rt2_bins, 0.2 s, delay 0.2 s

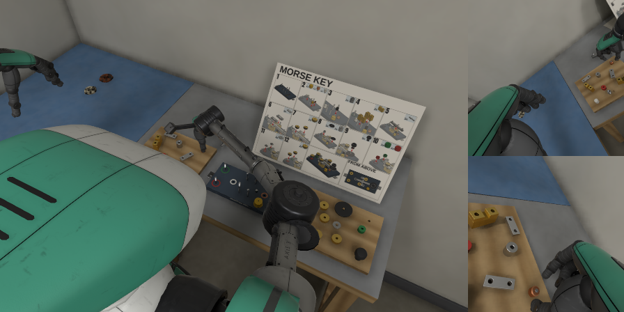R 556 188 56, 0 0 -100, 77 63 0, 19, tips 15 23 124, 15 71 125, 7 43 74, -10 40 66, -22 39 60. L 284 432 359, 0 0 -100, -100 0 0, 96, tips 15 12 123, 21 -106 124, 4 -106 125, -13 -107 122, -28 -104 102. Base. Camera -45 -220 849, 58 28 -77, 44 -90 1

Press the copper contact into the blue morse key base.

0 128 128 127 128 128 128 217 128 131 128 128 125 127 128 128 128 128 128 128 128 128 128 128 128 128 128 128 128 0 128 128 128 128 128 128 128 128 128 128 128 128 128 128 128 128 128 128
